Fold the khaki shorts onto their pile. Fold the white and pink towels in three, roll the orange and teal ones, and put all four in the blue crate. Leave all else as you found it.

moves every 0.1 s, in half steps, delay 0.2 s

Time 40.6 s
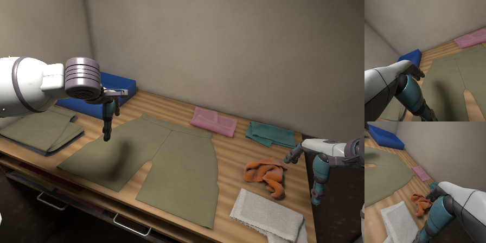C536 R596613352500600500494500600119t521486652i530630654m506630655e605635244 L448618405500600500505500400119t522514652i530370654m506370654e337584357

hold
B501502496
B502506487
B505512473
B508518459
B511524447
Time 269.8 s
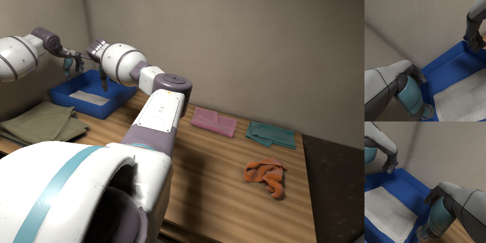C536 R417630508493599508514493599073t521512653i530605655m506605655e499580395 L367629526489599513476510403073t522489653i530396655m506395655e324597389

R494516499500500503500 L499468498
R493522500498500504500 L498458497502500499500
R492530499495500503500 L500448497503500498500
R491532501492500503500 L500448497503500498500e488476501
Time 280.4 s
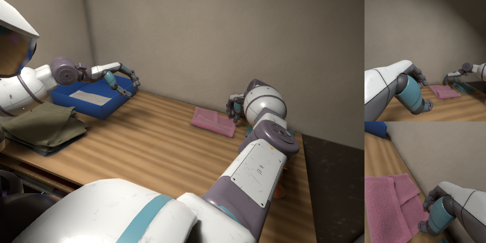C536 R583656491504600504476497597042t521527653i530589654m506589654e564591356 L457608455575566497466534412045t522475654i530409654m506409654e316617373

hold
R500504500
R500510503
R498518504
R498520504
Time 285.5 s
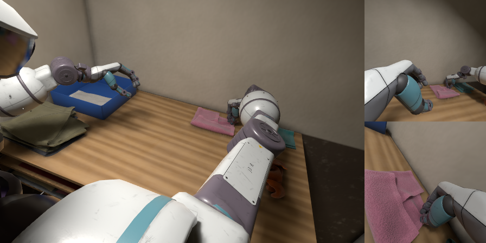C536 R583664492504600504477497597000t522546654i530565655m505564654e558594359 L457608454575566497466534412045t522475654i530409654m506409654e316617373

Rt504538483
Rm502489494
hold
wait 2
R500504500
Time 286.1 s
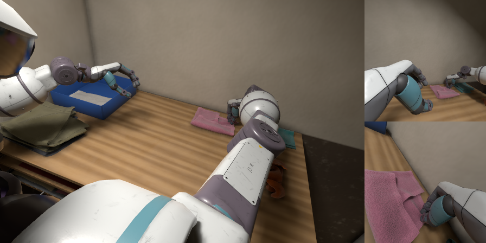C536 R583664492504600504477497597000t521547654i529565655m506564654e558594359 L457607454575566497466534412045t522475654i530409654m506409654e316617373

R499498498
R500488497502500499500
R497478495503500500500e539496475
R496468491504500502500e544492472
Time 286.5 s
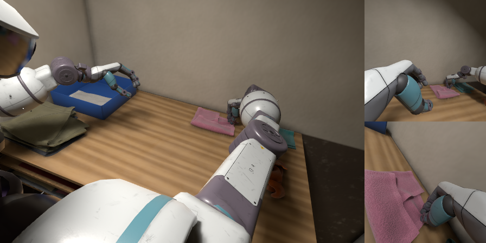C536 R583663492504600504477497597000t521547654i529565655m506564654e559594358 L457608455575566497466534412045t522475654i530409654m506409654e316617373

R493464490504498502500e541492471
R494462492505500504500e535494473
R494466492
R495466493502500503500
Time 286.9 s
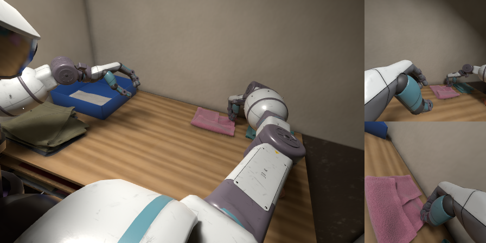C536 R582657491504600506476495597000t521550653i529561654m506564654e567593353 L457607455575566497466534412045t522475654i530409654m506409654e316617373

R495472493502498503500
R497482495
R499486496501500502500
hold
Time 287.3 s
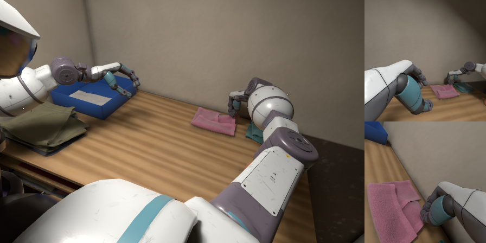C536 R580650489502600509476492597000t521550653i529561654m506564654e572591349 L457608455575566497466534412045t522475654i530409654m506409654e316617373

hold
hold
hold
hold
R499496498
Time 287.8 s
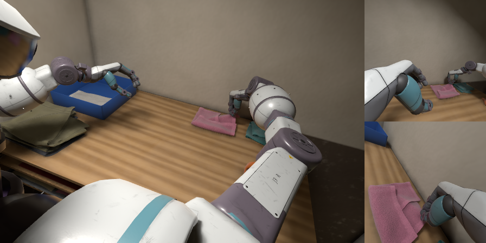C536 R580648489501600509476492597000t521550653i529561654m506564654e574591348 L457608455575566497466534412045t522475654i530409654m506409654e316617373

R496490498501502502500
R497480495
R495470493501504502500
R492458489503506500500
R487448485504508502500
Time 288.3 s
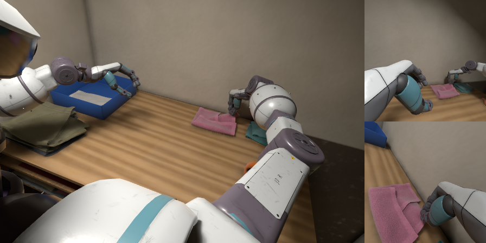C536 R580646488501600509477491597000t521550653i529561654m506564654e575590346 L457608455575566497466534412045t522475654i530409654m506409654e316617373

R487442482502508503500e535472470
R485438482502510503500
R482438481502510503500
R481438479502510503500
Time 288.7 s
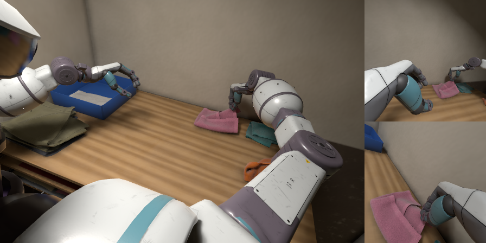C536 R578638486500599512482489598000t521550653i529561654m506564654e582587341 L457608455575566497466534412045t522475654i530409654m506409654e316617373

R479438478504510502500
R478438476504510502500
R478440476504510502500
R478442476504510502500e520472476
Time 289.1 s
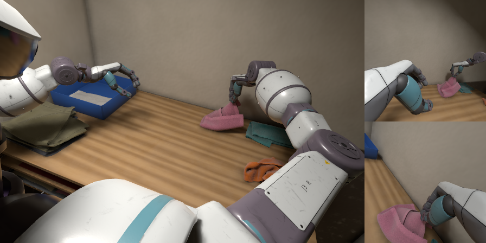C536 R574623481500599514490486599000t521550653i529561654m506564654e588581335 L457608455575566497466534412045t522475654i530409654m506409654e316617373

R477442475504510502500
R474440474503512500500
R473444472503512500500
R470440472503512500500
